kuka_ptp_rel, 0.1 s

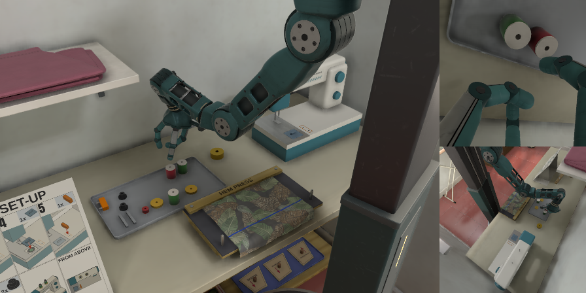R joints 0 32 73 -25 -110 -80, 555 -1 72, 10 26 -96, 28 92 28, 54, tips 0 17 127, 38 22 152, -39 22 153. Torso joints 677. Base. Camera -260 671 771, 56 -62 -55, -75 -66 -2

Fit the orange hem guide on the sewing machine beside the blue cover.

PTP_REL {A1 -2.32, A2 0.61, A3 -2.07, A4 1.46, A5 0.43, A6 3.36}
GRIP(53.7)
SET_thumb({thumb_x 0.0, thumb_y -1.0, thumb_z 1.4})
